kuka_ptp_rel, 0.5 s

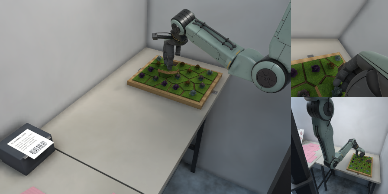R joints -21 0 105 -24 -77 42, 554 109 99, -1 1 -100, 93 -36 -1, 25, tips 19 34 149, 31 79 150, 8 78 150, -14 50 69. Torso joints 771. Base. Camera -337 622 671, 73 -33 -59, -40 -92 2

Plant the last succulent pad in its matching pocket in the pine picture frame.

PTP_REL {A1 2.23, A2 17.69, A3 -23.24, A4 -10.89, A5 -17.14, A6 37.44}
GRIP(10.2)
